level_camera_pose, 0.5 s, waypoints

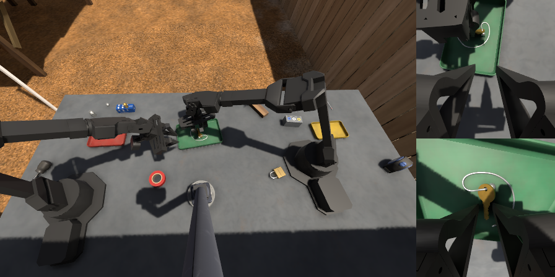R -44 633 379, 1 100 0, -92 1 -39, 20. L -134 576 305, 53 82 21, 29 6 -96, 30. Camera 1509, 0 88 47, 100 0 0
R489658345501600500408501461020 L466644326553582521529506404030

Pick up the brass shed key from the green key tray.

R489658345500600500408500461002
